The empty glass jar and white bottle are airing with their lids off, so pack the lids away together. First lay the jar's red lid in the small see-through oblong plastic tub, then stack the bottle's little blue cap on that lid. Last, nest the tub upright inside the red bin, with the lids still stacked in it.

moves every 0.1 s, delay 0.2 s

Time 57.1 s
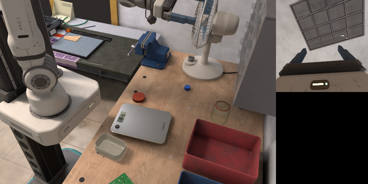C541 R545576431593507464537478590110e410534429

hold
R500501500
R500505500e500506500
R500511500e500512500
R500516500e499517500
R500520500e500520500
R500525500e502521500
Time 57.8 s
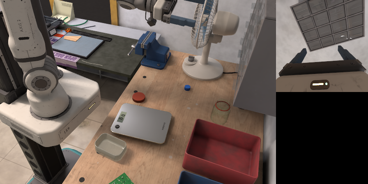C541 R545580431593507464537478590110e410538429

R500526500e502521501
R500523500e501521500
R500520500e500521500
R500519500e499521500
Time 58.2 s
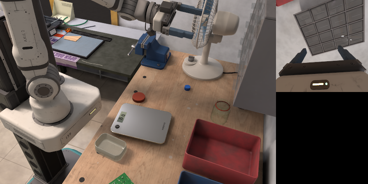C541 R545590431593507464537478590110e411548429

R500520500e499521500
R500521500e500521500
R500522500e500521500
R500522500e500521500
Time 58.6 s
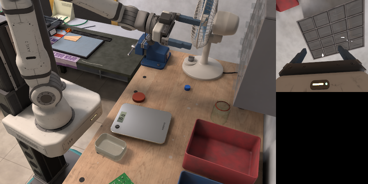C541 R545599431593507464537478590110e411557429

R500521500e500521500
R500520500e500521500
R500519500e499521500
R500520500e499521500
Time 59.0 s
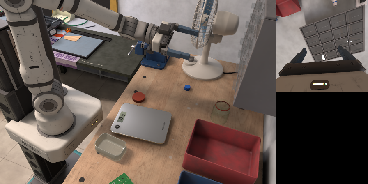C541 R545608431593507464537478590110e411564429

R500520500e499521500
R500521500e500521500
R500521499e500521500
R500519500e499521500
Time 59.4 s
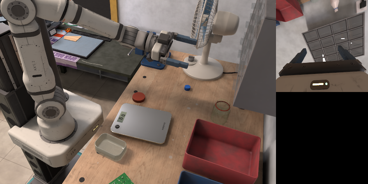C541 R545617431593507464537478590110e411573429

R500515500e497521499
R499510500e497515499
hold
hold
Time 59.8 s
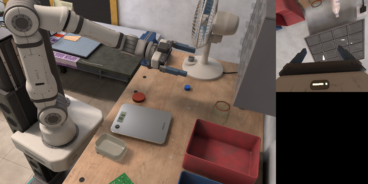C541 R545626431593507464537478590110e410584428

hold
hold
hold
R496504502500501503470
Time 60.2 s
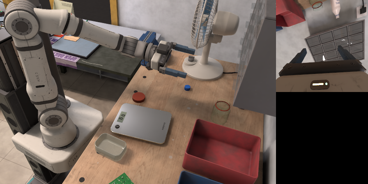C541 R545626431593507464537478590110e410584428

R492509504501502506500
R485515508502502509500
R480520511503503513500
R476522513503503516500
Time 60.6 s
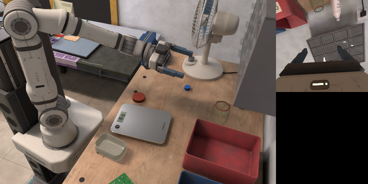C541 R542630433591515462540480589095e408584428

R474523514504503517500
R474523514504504517500
R474523515505504517500
R473524515506503517500
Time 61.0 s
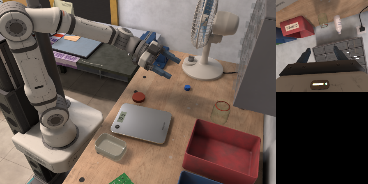C541 R532638438584535459548485586080e405584426

R473524514506503517500
R474525514506503517500
R475526515506503517500
R475526514507503517500
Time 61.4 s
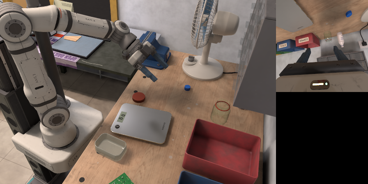C541 R519650446568561460556492583080e404584425

R475526513507503516500
R476527513508502516500
R477528513508502516500
R479528512508502515500
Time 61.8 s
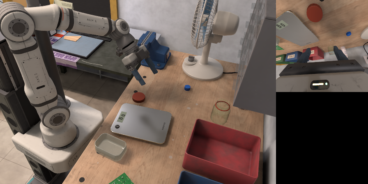C541 R508662452550579466560497580080e406584426

R481526511508501513500
R485519507507501510500
R491512504505501507500
R496506502
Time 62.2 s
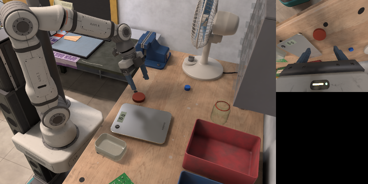C541 R500672457533591474562500579080e408584427

R499502501
hold
R500500500
R500501499
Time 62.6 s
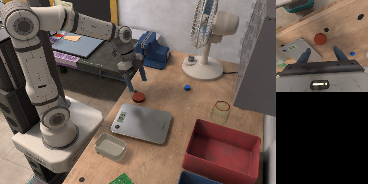C541 R499674457530592476562500578080e409584427

R501504497
R502508495
R502516494
R501523496500500501491
R500526498
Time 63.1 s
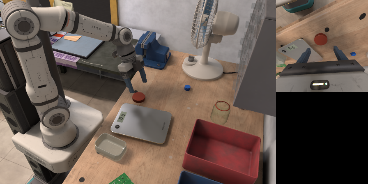C541 R500677456530592476562500578080e410584428

R500524499
R500518500
R500512500
R499506500
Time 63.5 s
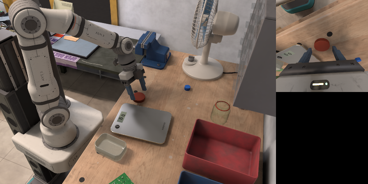C541 R500686455529593476562500578071e414584431

hold
hold
R500500500500500500483
hold
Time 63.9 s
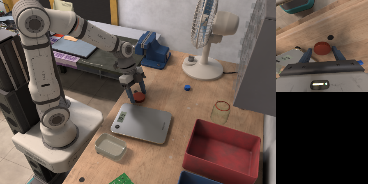C541 R500690455530593476562500578071e416584431

hold
hold
hold
hold
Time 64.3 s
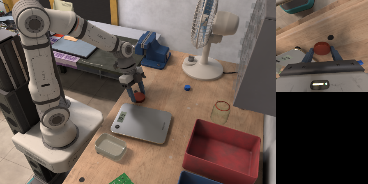C541 R500690455530593476562500578057e416584431

R500499500500500500496
hold
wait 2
R500492500
R500483499500502500500
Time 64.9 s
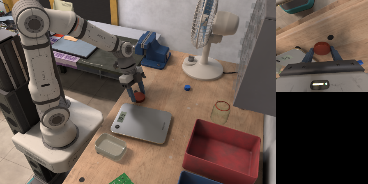C541 R500689455529593476562500578057e416584431

R498476494500507500500
R496473487500512500500
R492474478500516500500
R490478471499518500500
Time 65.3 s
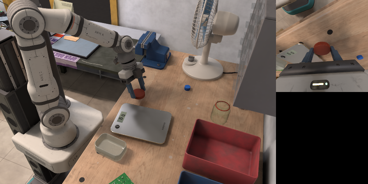C541 R499682453528593474568500574057e412584430

R488484466499518500500
R487488465499518500500
R486492463500518500500
R487494462500518500500
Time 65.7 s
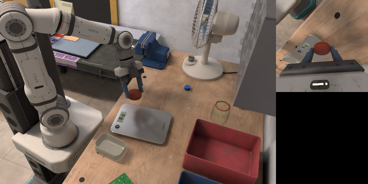C541 R494672438519592467586500550057e403584426

R486496462499518500500
R486498462499518500500
R486500462499518500500
R486501461499518500500
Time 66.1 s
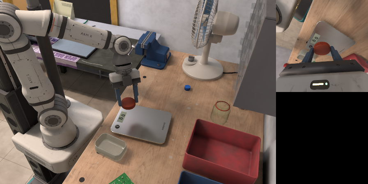C541 R487671422510593463597500525057e397585426

R486502461499518500500
R486503461499518500500
R486505461499518500500
R486506461500518500500
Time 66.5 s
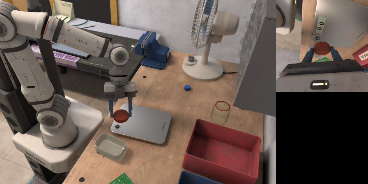C541 R481672405499592462600500498057e395585429

R487506463500517500500
R488507466499516500500
R491506474499512501500
R494504482499508501500
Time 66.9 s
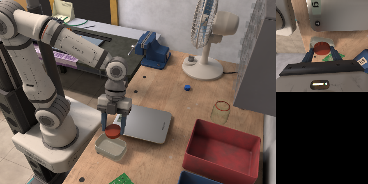C541 R475674389490593464596500472057e398585432

R497502491
hold
hold
hold
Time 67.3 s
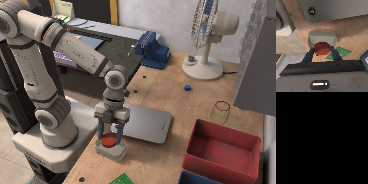C541 R473676384486592464594500465057e401584432

R501505501
R502511502
R502519502
R500524501501500499500
R500521500
